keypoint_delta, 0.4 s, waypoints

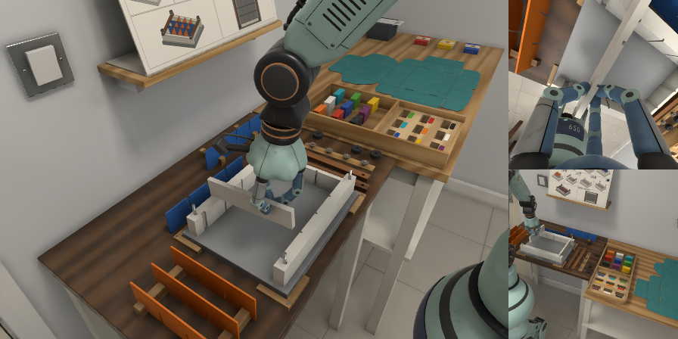R 22 426 455, -8 99 7, 59 -1 81, 4, tips 0 -14 146, 6 6 143, -5 7 144. Base. Camera 554, -1 61 79, 100 2 0

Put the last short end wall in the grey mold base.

R484515465497500493503500502t500522487i482487485m520485483 B500500500
